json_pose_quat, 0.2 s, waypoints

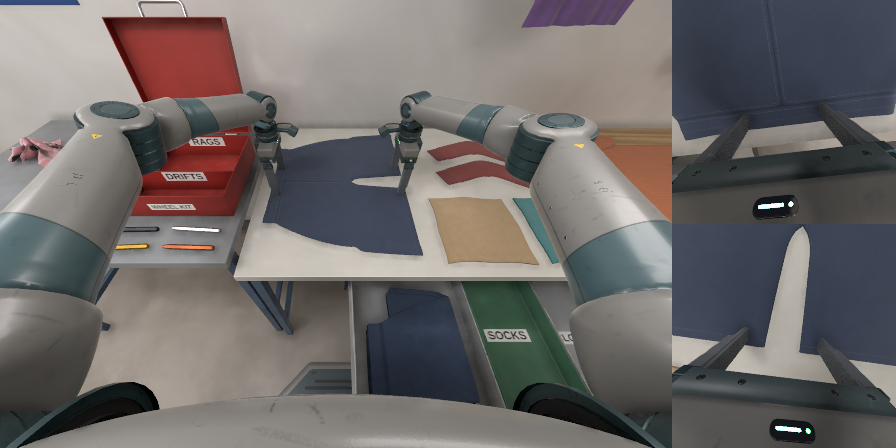R 783 -223 196, 0 0 -100, 100 1 0, 128. L 781 210 197, 0 0 -100, -100 -1 0, 128. Base. Head 0 51. Camera 132 0 754, 62 0 -79, 0 -100 0
{"right": {"position": [0.783, -0.223, 0.196], "rotation": [0.002, 0.704, 0.710, 0.000], "gripper": 0.128}, "left": {"position": [0.781, 0.210, 0.197], "rotation": [0.001, -0.711, 0.703, 0.000], "gripper": 0.128}, "base": [0.000, 0.000, 0.000], "head": [0.001, 0.898]}

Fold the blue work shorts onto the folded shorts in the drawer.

{"right": {"position": [0.783, -0.223, 0.193]}, "left": {"position": [0.781, 0.210, 0.194], "rotation": [0.000, -0.711, 0.703, 0.001]}}
